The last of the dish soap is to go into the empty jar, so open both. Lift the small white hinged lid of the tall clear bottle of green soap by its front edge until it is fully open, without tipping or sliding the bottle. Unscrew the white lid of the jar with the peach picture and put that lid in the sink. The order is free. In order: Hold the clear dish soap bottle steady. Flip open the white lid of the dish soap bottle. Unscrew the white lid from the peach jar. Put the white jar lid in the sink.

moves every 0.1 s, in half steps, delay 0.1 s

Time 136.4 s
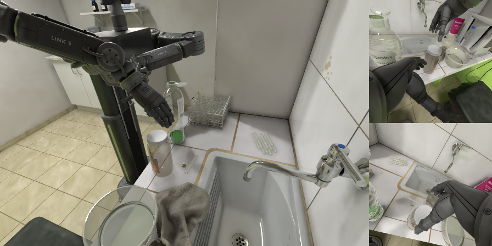C535 R476572365503598521583510445081t513489603i518589604m503590605r489590602l476589585e385498367 L448584396451562439415479548081t513526594i517396595m503395596r490395592l475399574e510544476

R490512495472510504500 L531568446473472495500e455642510
R492508495478508504500 L530552459479478495500e461602510
R492506496485504501500 L524536472485484495500e471568508
R496502499492502501500 L514520486492490496500
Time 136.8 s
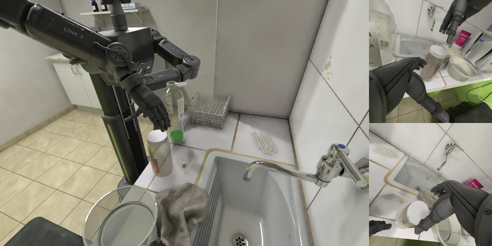C535 R474574363500600503579502438081t513489603i518589604m503590605r489590602l476589585e390492370 L453596385462551423408487536081t513526594i517396595m503395596r490395592l475399574e503570477

hold
hold
hold
R499498503
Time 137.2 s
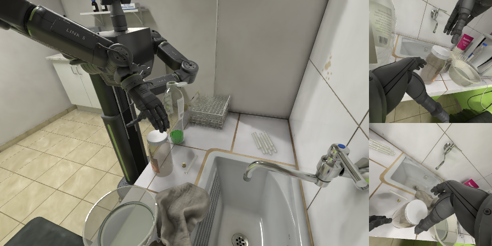C535 R473575363500600500578500438081t513489603i518589604m503590605r489590602l476589585e390492370 L455599383466549420406490533081t513526594i517396595m503395596r490395592l475399574e501575477

Rt500502501i500499501m500497500r500497500l500499501
R499504503t500504501i500497501m500496500r500496500l500497502
R499514503
R499528503t500504501i501500500m500499500
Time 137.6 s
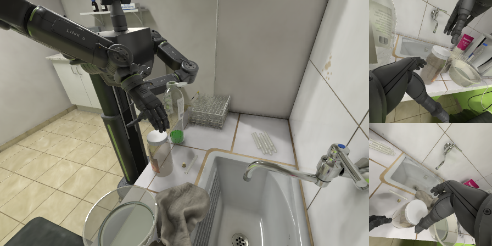C535 R473575363500600500578500438081t513491604i518587605m503587605r489587602l476587586e390492369 L455599383467549420406490533081t513526594i517396595m503395596r490395592l475399574e501575477

R499540503t500501500i500499500
R499548503
R499552503
R499544503
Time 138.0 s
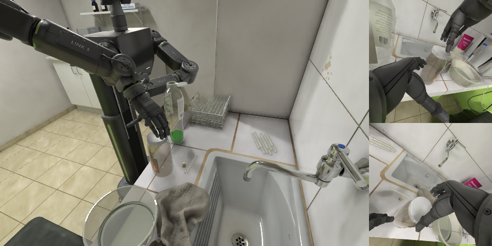C535 R473583363500600500578500438081t512493604i518586605m503586605r489586602l476586587e392498365 L455599383467549420406490533081t513526594i517396595m503395596r490395592l475399574e501575477

R499534503
R499522503e508518487
R497514503
hold
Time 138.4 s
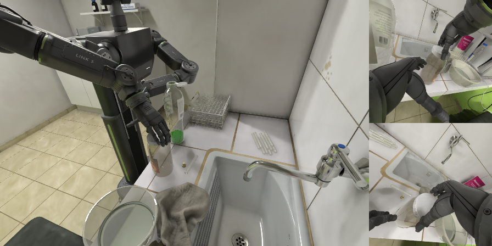C535 R473589362500600500578500438081t513493604i518586605m503586605r489586602l476586587e393504360 L455599383467549420406490533081t513526594i517396595m503395596r490395592l475399574e501575477

hold
hold
Rt500501500i500496500m500497500r500497500l500498501 Lt500497502i500503502m500503502r500502502l501503503
Rt500503500i500493500m500495500r500495500l501496502 Lt500496502i500502501m500501500r500504503
Rt500503501m500495500r500495500 Lt500482508i500509504m500505502
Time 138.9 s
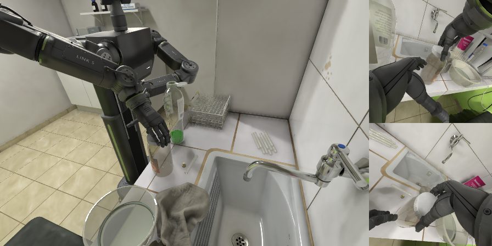C535 R473589362500600500578500438078t513493604i517583605m503585605r489584602l476584588e393504360 L455599383467549420406490533081t513524595i517397596m503397597r490396593l476400576e501575477

Ri500494500m500495500r500495500 Lt500497502i500501501m500500501l500501501
Ri500493500m500495500r500495500l500497502 Lt500487505i500507503m500505502
Ri500493500m500495500r500495500l500496502 Lt500508496i500497499m500500501
Rt500496499i500499500m500495500r500495500l500496502 Lt500498500i500502501m500503501
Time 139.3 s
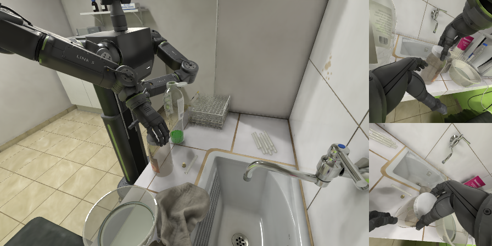C535 R473589362500600500578500438069t513496605i518575605m503578605r489578602l477580590e393504360 L455599383467549420406490533081t513513601i517403598m503400598r490399595l476402577e501575477

Rm500495500r500495500l500495501 Lt500508497i500497499m500499500
Rm500495500r500495500 Lt500505498m500499500
Rm500495500r500495500l500495501
Rm500495500r500495500l499494500
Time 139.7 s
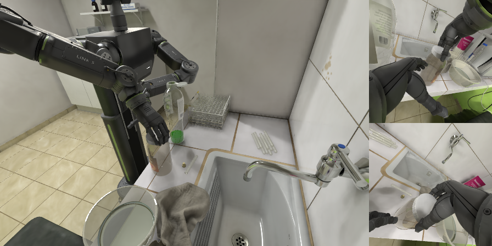C535 R473589363500600500578500438069t513492604i518575605m503572605r489572602l477574591e393504360 L455599383467549420406490533081t513520598i517401598m503400599r490399595l476402578e501575477

Rm500495500r500495500
Rt500513503i500493501m500498500r500498500l500498500
Rt501536502i500482499m500494499
Rt502555495i499473496m500488497
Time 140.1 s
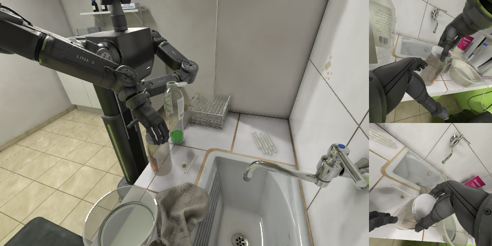C535 R473589362500600500578500438065t513494605i518572605m503571605r490567602l477569592e393504360 L455599383467549420406490533081t513522597i517400598m503399599r490399595l476402578e501575477

Rt503557491i499472494m500482496r500499500
Rt502553490i499470493m501480495r501491499
R499496503
R499494503t502551490 L501498502
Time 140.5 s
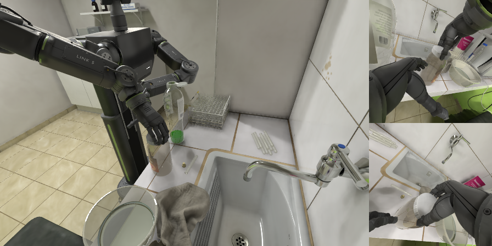C535 R473589362500600500578500438060t514501606i518573605m503573605r489568602l477569592e393504360 L455599383467549420406490533081t513522597i517400598m503399599r490399595l476402578e501575477

R491490499r501491499 L504502499497498499500e494510502
R482488498 L508504493496496499500e489520506
R475490494 L514510486492494496500e482534509
R470496494 L522516477489492493500e476544511
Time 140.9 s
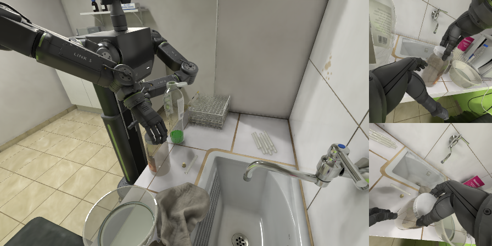C535 R471588362500600500578500438060t514500606i518572605m503573605r489567602l477569592e392503361 L456599382468548418406490531081t513522597i517400598m503399599r490399595l476402578e501576478

R475502494 L529522468486492490500e470548511
R482506498t500551490 L535524462483494489500e467548510
R491506499 L537520455481498488500e467542508
R496506501 L535514451478502487500e467536503
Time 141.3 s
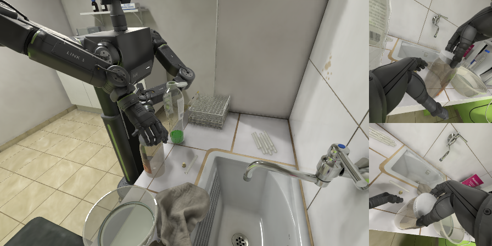C535 R468589361500600500578500438060t514500606i518572605m503572605r489567602l477569592e389500364 L462603376474543413404498528081t513522597i517400597m503399599r490399595l476402578e496584480

L530508449477508483500e467528497
L523502447479512482500e468522495
L515498452481516483500e471516491
Rt499551490r501492499 L507496461484518486500
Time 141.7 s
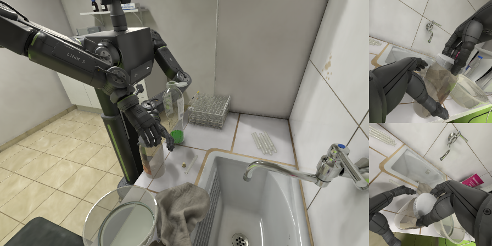C535 R467589360500600500578500438060t514500606i518572605m503572605r489567602l477569592e389501363 L467604366473534410406511533081t513522597i517400597m503399599r490399595l476402578e491589480

L505496473488514490500
L502494482491510493500e499488485
L499494492
hold
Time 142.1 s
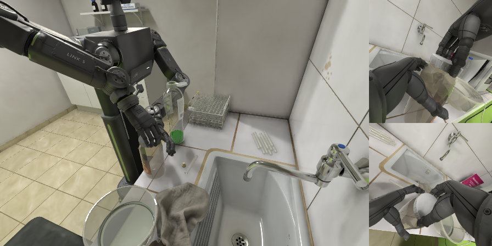C535 R467589360500600500578500438060t512500606i518572605m503572605r489567602l477569592e389501363 L468604360468530410410520539081t513522597i517400597m503399599r490399595l476402578e488589478

hold
hold
Lt500495503i500504503m500505503r500504503l500504504
hold
Li500504503m500505503r500505503l500505504
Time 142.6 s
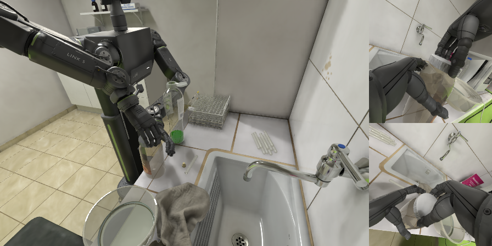C535 R467589360500600500578500438060t512500606i518572605m503572605r489567602l477569592e389501363 L468603360467529410410520539081t513519598i517402599m503402600r490401597l476404579e489589477

Li500505503m500505503r500505503l500504503
Li500506504m500505503r500505503l500504503
Lt500499501i500506504m500505503r500505503l500504503
Lt500497502i500506503m500505502r500505502l500505504
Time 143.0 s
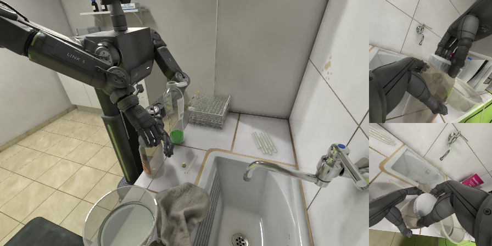C535 R467589360500600500578500438060t512500606i518572605m503572605r489567602l477569592e389501363 L468603360467529410410520539081t513516600i517408603m503408604r490407600l476409584e489589477

Rt501550491i499470494 Lt500496502i500506502m500505501r500505501l500505503
Lt500494503m500505500r500505501
Lt500494503i500505501m500504500r500506500
Lt500499500i500505500m500505500r500505500
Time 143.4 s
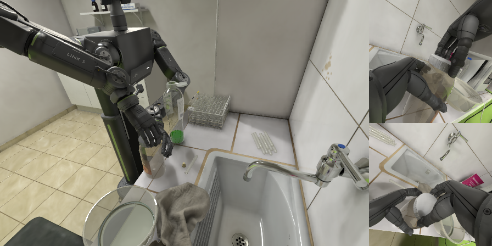C535 R467589360500600500578500438060t512500606i518572605m503572605r489567602l477569592e389501363 L467603360467529410410520539081t512513602i517415605m503414605r490413602l476414587e489589477

Li500501500m500505500r500505500
Lt501498501i500499500m500505500r500505500
Lm500505500r500505500l500498499
Lm500505500r500505500l500497498
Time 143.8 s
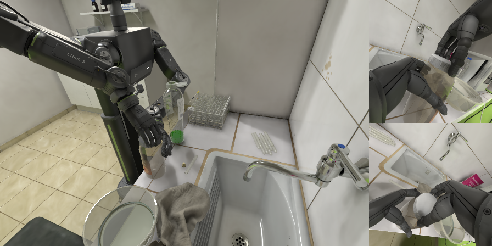C535 R468589360500600500578500438060t512500606i518572605m503573605r489567602l477569592e389501363 L467603360467529410410520539081t512515601i517415605m504420605r490420602l476414587e489589478

Lm500505500r500505500
Lt500488504i500505501m500502500r500502500l500501500
Lt500466505i500516502m500507499l500502501
Lt502446499i500527501m500513498l500503502
